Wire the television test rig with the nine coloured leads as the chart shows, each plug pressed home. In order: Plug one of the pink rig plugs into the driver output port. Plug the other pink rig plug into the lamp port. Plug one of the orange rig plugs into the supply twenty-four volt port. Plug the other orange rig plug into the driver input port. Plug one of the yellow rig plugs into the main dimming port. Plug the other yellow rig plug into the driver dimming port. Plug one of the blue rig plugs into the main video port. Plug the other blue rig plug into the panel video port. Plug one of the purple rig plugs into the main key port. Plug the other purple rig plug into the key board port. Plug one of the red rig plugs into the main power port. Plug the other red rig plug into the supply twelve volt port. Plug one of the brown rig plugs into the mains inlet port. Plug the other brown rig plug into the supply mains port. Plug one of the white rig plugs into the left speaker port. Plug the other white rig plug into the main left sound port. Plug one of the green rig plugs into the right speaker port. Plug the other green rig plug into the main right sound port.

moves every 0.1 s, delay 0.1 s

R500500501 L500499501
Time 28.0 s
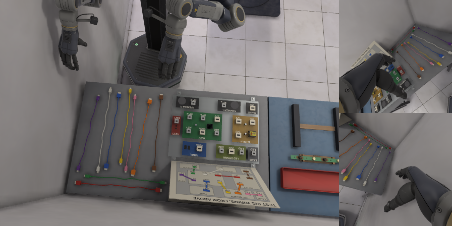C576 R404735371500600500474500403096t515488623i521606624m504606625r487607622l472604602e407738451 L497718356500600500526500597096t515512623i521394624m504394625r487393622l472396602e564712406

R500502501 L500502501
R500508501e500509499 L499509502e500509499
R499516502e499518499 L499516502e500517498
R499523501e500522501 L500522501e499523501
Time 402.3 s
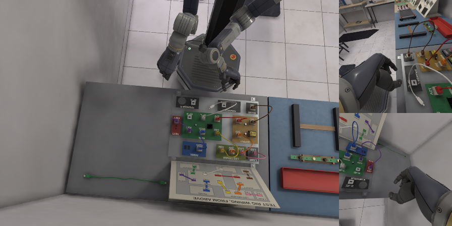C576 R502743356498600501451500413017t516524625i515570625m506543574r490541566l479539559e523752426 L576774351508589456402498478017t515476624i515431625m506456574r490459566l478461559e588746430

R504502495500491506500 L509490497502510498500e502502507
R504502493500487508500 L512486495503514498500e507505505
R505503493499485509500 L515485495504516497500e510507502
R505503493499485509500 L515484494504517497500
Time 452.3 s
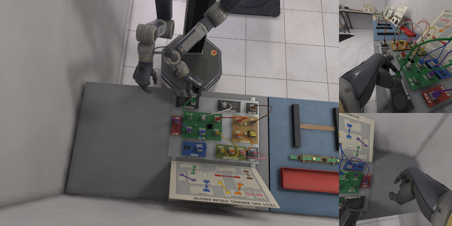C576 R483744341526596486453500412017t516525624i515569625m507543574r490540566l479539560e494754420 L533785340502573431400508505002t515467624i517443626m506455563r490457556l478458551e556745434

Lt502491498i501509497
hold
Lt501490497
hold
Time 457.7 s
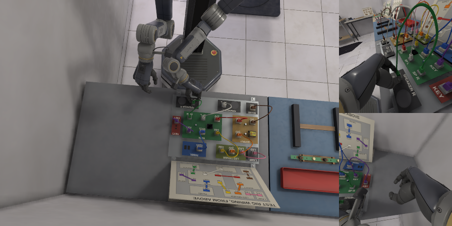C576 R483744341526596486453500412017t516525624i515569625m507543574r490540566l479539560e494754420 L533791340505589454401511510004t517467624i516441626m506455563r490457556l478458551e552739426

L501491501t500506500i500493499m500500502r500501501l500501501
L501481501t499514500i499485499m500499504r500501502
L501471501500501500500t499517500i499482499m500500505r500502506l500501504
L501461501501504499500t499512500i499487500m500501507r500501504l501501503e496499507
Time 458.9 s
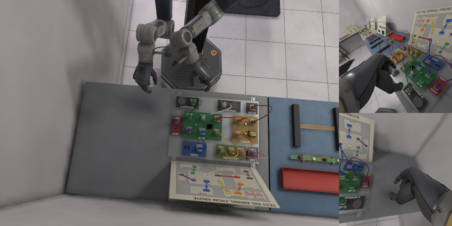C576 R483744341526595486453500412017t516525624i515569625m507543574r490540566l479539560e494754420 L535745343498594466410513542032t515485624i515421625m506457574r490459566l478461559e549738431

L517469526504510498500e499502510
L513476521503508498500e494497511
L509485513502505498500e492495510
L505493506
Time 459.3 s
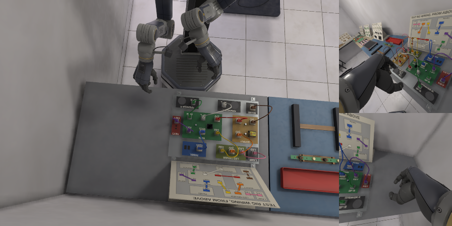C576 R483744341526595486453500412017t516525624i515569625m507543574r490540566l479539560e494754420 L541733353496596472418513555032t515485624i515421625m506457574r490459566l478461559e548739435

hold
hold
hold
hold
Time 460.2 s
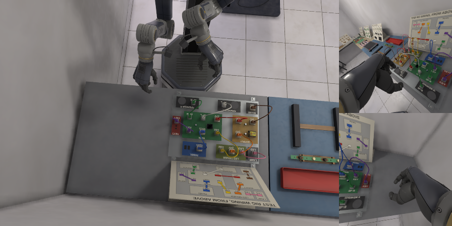C576 R483744341526595486453500412017t516525624i515569625m507543574r490540566l479539560e494754420 L542732354497596472418513556032t515485624i515421625m506457574r490459566l478461559e547739437

hold
hold
hold
hold
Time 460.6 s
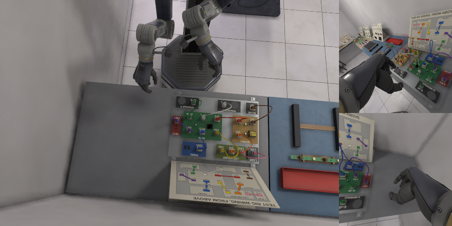C576 R483744341526596486453500412017t516525624i515569625m507543574r490540566l479539560e494754420 L542732354497596472418513556032t515485624i515421625m506457574r490459566l478461559e547739437

done
